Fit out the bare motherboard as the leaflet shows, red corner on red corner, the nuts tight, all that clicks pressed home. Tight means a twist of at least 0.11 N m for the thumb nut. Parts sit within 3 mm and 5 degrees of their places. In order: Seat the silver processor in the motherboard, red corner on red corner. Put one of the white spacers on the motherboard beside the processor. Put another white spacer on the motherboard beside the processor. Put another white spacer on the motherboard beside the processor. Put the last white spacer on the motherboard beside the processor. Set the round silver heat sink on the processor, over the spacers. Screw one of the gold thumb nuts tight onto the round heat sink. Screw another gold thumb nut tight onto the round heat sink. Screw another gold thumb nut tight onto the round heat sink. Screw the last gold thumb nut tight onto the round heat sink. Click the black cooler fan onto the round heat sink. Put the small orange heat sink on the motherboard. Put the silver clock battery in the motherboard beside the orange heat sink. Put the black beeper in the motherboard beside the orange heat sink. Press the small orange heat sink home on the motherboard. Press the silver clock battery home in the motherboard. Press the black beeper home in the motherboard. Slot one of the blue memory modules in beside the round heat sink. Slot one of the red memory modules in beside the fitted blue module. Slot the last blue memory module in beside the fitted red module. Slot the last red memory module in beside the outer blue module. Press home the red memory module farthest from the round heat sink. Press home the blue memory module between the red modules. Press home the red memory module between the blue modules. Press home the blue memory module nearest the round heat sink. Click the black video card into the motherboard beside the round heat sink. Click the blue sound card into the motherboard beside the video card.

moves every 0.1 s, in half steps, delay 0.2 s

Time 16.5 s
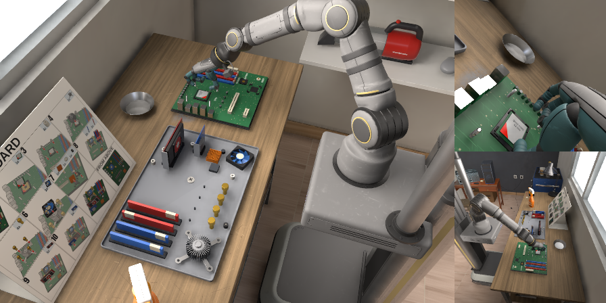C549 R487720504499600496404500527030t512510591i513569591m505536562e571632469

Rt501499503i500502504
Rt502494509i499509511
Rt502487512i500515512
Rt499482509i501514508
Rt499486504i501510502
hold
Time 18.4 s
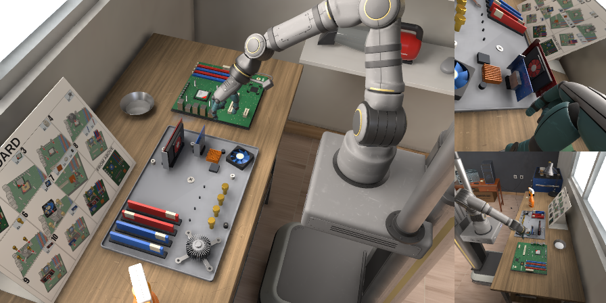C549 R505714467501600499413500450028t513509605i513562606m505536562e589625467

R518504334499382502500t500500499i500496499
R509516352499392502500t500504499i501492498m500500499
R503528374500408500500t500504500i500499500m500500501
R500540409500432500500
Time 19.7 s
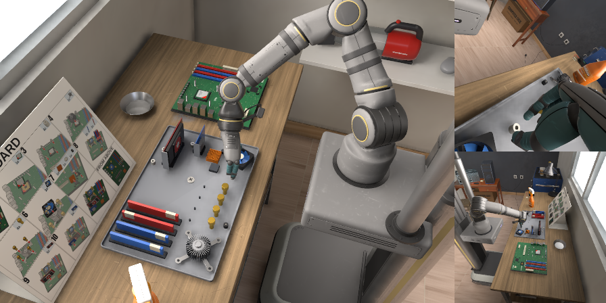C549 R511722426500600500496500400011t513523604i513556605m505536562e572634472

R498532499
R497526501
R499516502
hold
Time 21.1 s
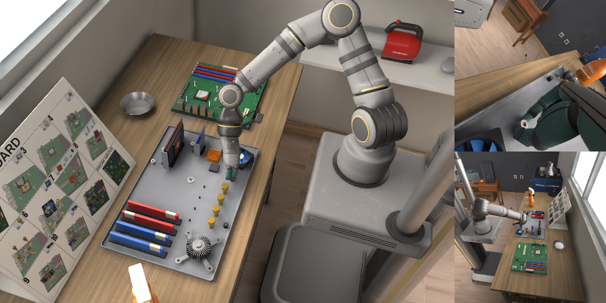C549 R510727426500600500496500400003t513528605i513551606m505536562e570637473

Rt501505498i501494497m500500498
Rt501507498i501493498m500500497
hold
R500492500m500500497
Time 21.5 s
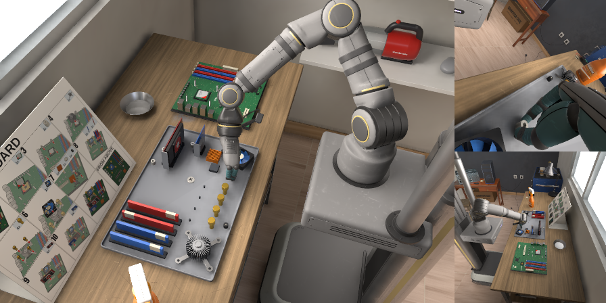C549 R510727426500600500496500400002t513528604i513549605m505536561e570637473

R501478503i501493498
R503462518500510500500
R509452543500522500500m500500498
R516450582500542500500
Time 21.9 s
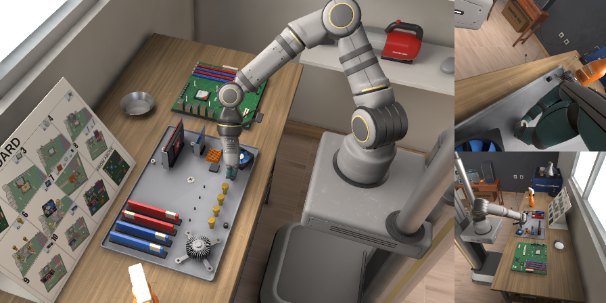C549 R510726426500600500496500400001t513529604i513549606m505536558e570636473

R522456620500560500500
R511466646500572500500
R490474662500576500500
R460478665500574500500
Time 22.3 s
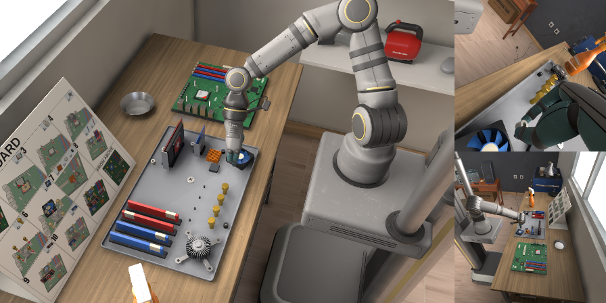C549 R512720433500600500483500401001t513529605i513549606m505537556e580631472

R432482662500568500500
R411484654500560500500
R395486645500554500500
R389488636500548500500
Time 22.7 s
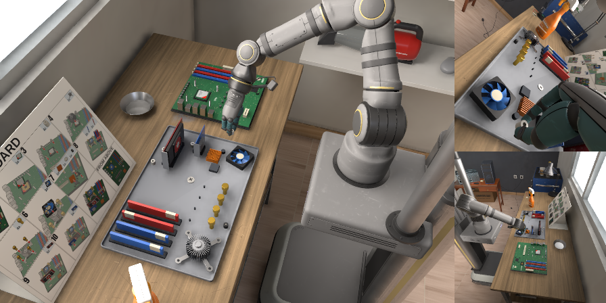C549 R508715459500600499444499417001t513529605i513549606m505537556e588630473

R387492628500546500500
R390498618502542501500
R398504609503538499500
R414512590503530499500
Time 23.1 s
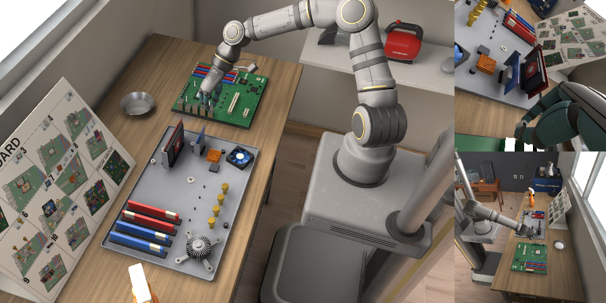C549 R492713481500600498424499435001t513529605i513549606m505537556e579637477

R434522568503524499500
R456524543
R475518522502508501500
R488510509
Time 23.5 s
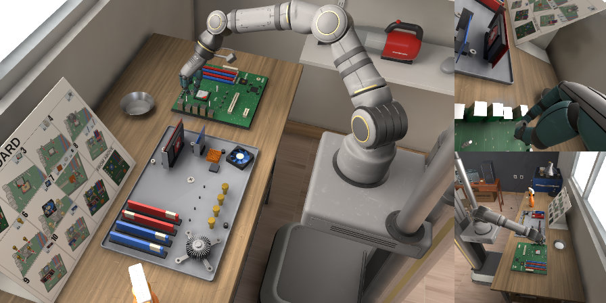C549 R479714496500600499413500450001t513529605i513549606m505537556e568646479

hold
hold
hold
hold
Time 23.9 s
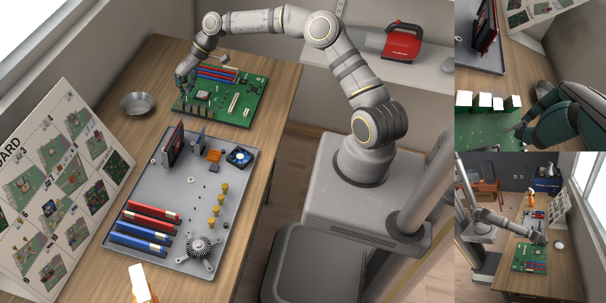C549 R476717498500600499412500453001t513529605i513549606m505537556e565650479

hold
R501502498498500503500
R501504498498502508500
R501508498
R499512497
R499518497
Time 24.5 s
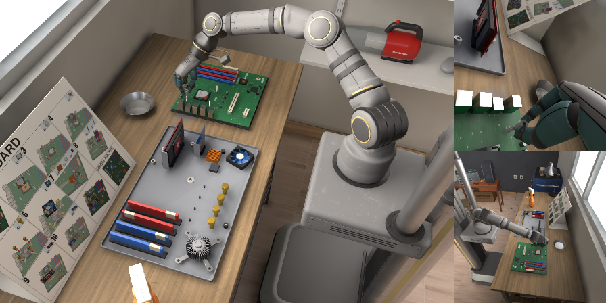C549 R476717498499600499412498453001t513529605i513549606m505537556e565650480

R500526500499500502500
R500530500
R500530500
R500524500
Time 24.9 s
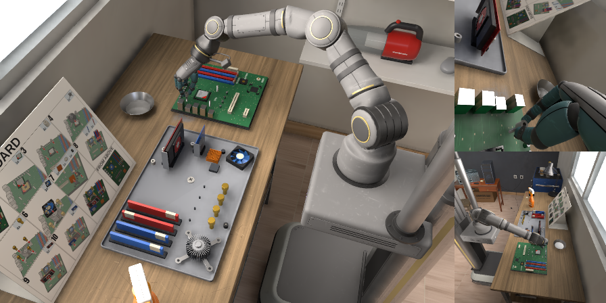C549 R475719498497600498411496454001t513529605i513549606m505537556e566650481

R500518500
hold
hold
hold
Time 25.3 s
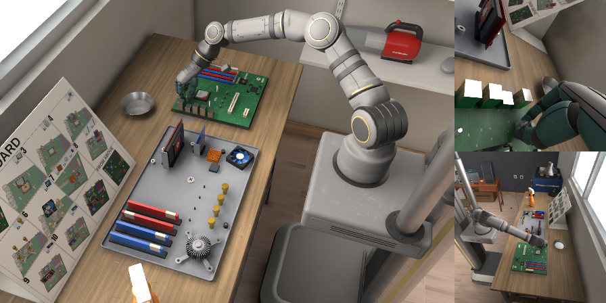C549 R475724498496600498411496454001t513529605i513549606m505537556e566652482

R500500500
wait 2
Rt500503499i500496499
Rt500499500i500499500
Ri500501500
Rt500499500i500502500
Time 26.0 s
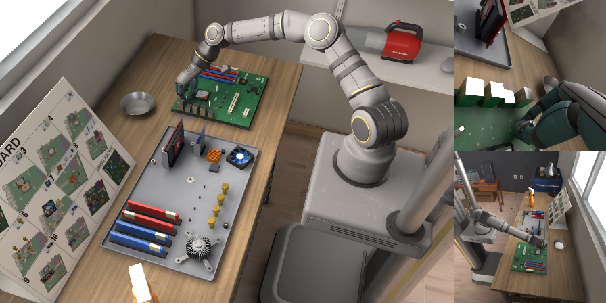C549 R475724498496600498411496454001t513529605i513549606m505537556e566653482

Rt500498500i500503500
Rt500497500
Rt500495500i499504500
Rt500495500
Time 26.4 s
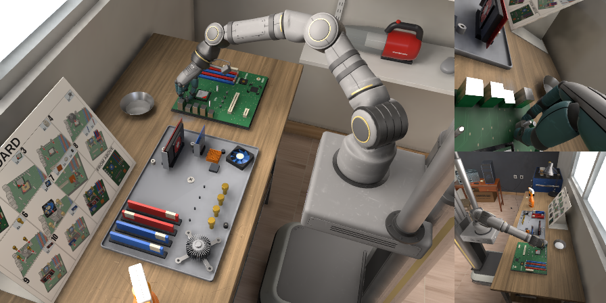C549 R475724498496600498411496454004t513527605i513551606m505537556e566653482

Rt500495500
hold
hold
hold
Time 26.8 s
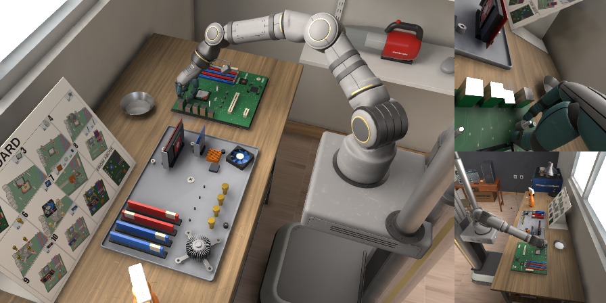C549 R475724498496600498411496454010t513523604i512554606m505537556e566653482

R500490500
R500474500t501499500
R499456495500498500500
R495442485500494500500t500503500i500500499m500500502
R486440457501484498500
R473446416501468498500
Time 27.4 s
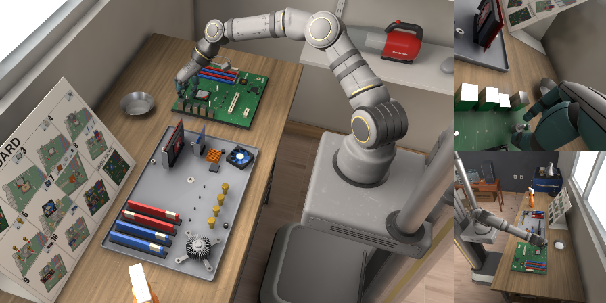C549 R475720498496600498412496453012t513521604i512555606m505537556e566651481

R460458376501454498500m500500502
R451472348501444498500
R448484334502438497500m500500502
R446494328504436498500m500500502
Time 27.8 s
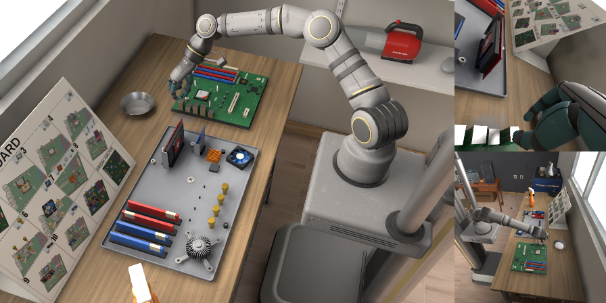C549 R471713485497600498420497440009t513524604i513555605m505536559e564648478

R447500331504438498500i500499500m500500502
R449510339501440498500m500500502
R453522353501446498500
R459538369501452498500
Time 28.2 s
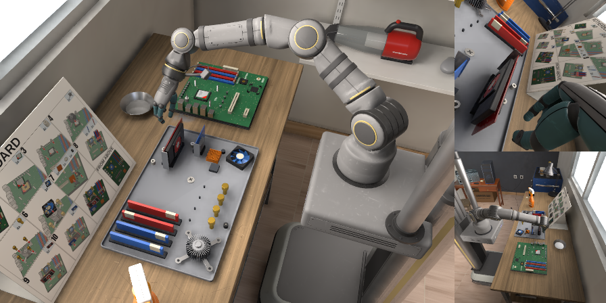C549 R463712460499600500444499417009t513524604i513555605m505536561e553650471

R469550395501462498500
R479556429501474498500
R489548461
R495532481
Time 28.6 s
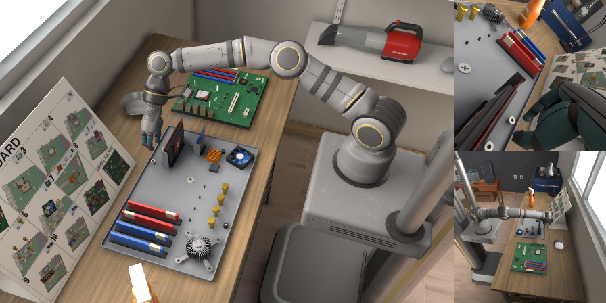C549 R457717441500600500466500406009t513524604i513554605m505536562e541658461

hold
hold
hold
hold
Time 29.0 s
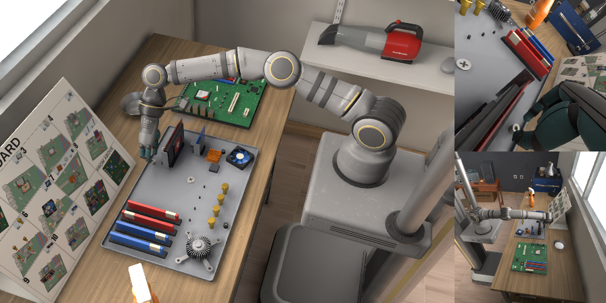C549 R456722437500600500470500405009t513524604i513554605m505536562e538663457

R499512502499500502500t500498500i500502500
R500524500
R500530500499498502500
R502526501
hold
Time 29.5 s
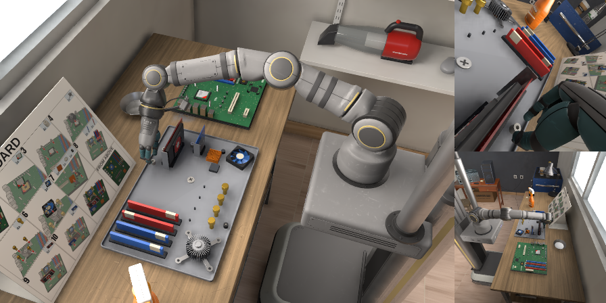C549 R456723437500600500470500405010t513523604i513555605m505536562e538664458

hold
hold
hold
hold
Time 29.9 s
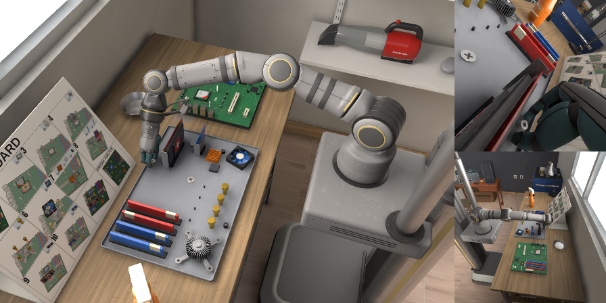C549 R456727437500600500470500404011t513522604i513556605m505536562e538666458

Rt500505500i500495500
hold
Rt500505500i501495500
Rt500504500i501495500
Rt500504500i501495500
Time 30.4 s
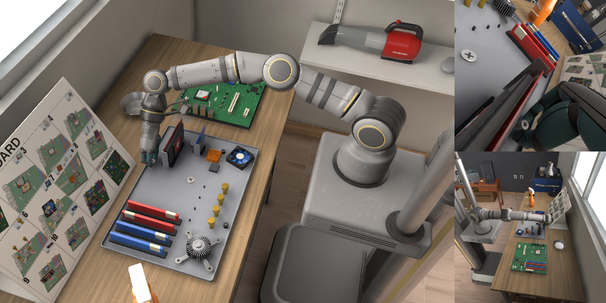C549 R456727437500600500470500404006t513526604i513552605m505536562e538666458

Rt499504500i500495500
Rt500503499i500497499
Rt501505498i501495498m500500498
Rm500500497
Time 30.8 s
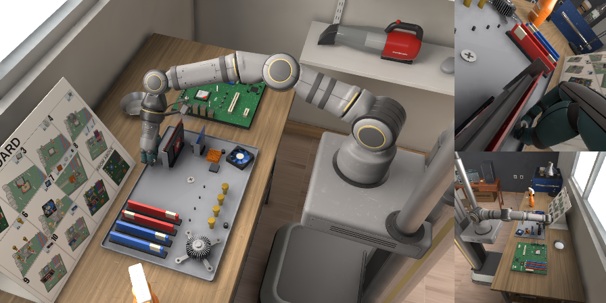C549 R456727437500600500470500404002t513528605i513549606m505536562e538666458

Rt501508498i501493498
R500490500m500500497
R500474500
R503452511500512500500
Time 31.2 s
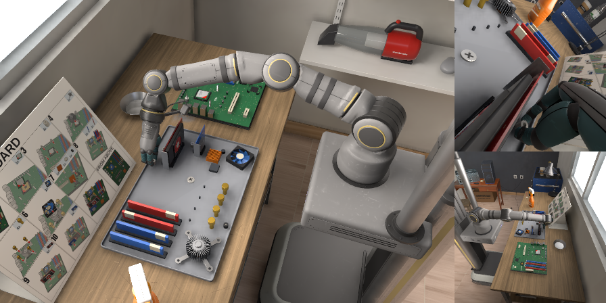C549 R456727437500600500470500404001t513529604i514548606m505536559e538666458

R509432528500530500500m500500498
R518428552500554500500
R527438576500578500500
R533456597500598500500e594392545
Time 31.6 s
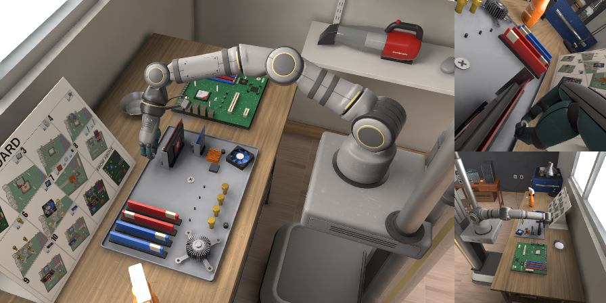C549 R456720439499600500463500407001t513529604i513549606m506537557e540662459

R537474606500610500500e593396527
R538486611500614500500
R538492611500616500500
R538496611500616500500
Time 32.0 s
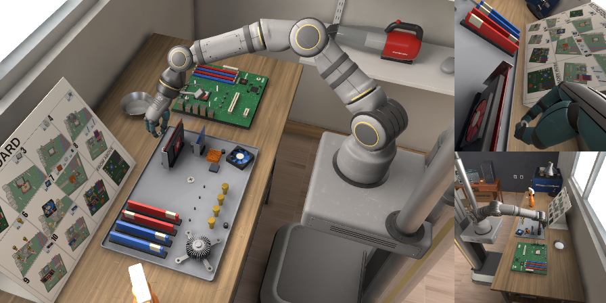C549 R461713453500600501424500435001t513529604i513549606m506537556e552646466

R536496612500616500500
R536496612499616502500
R536496612499616502500
R536494612501616503500
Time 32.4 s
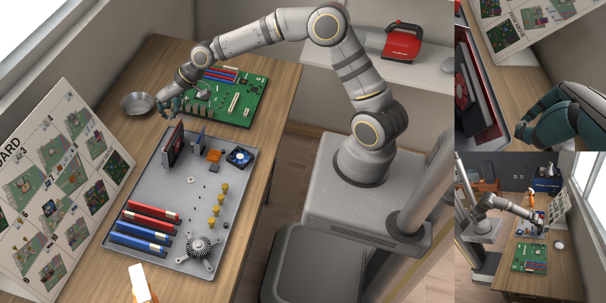C549 R466713469501600500400501490001t513529604i513549606m506537556e561633461

R536492612502616501500
R534490611502618501500
R533488613502618501500
R531488612504618500500
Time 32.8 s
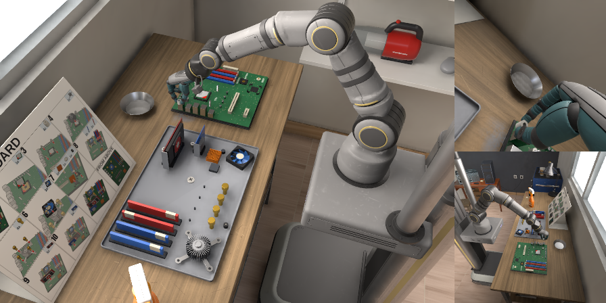C549 R472714486501600499413501548001t513529604i513549606m506537556e558628448

R532492610504616500500
R529498603505610499500
R528506594505600499500
R522516576504582498500
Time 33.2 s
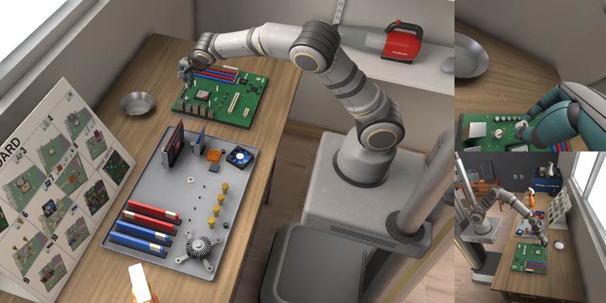C549 R477712503499600499456501590001t513529604i513549606m506537556e550632438

R517524554503560499500
R512526535501540498500
hold
hold
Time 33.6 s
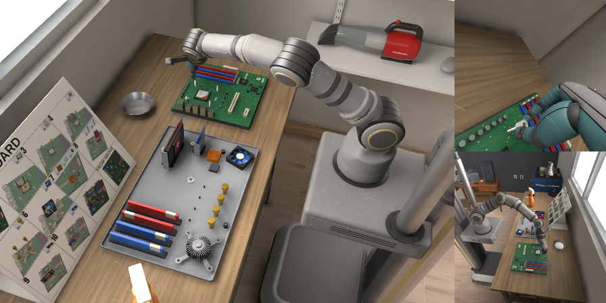C549 R480714514500600500494500600001t513529604i513549606m506537556e541643438

hold
hold
hold
R502504501508500502500
R504508500513500505500
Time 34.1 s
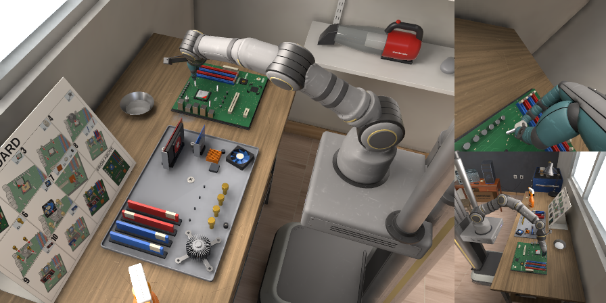C549 R481716516500600500504500600001t513529604i513549606m506537556e539646440

R504512500
R504514500
R503518502
R502524501
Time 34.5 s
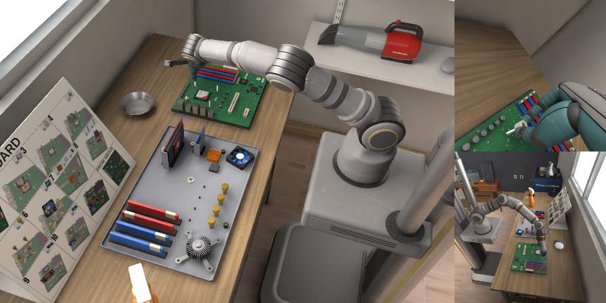C549 R481717516499600505504495600001t513529604i513549606m506537556e539646437

R500528500
R500530500
R499526502
R499520502
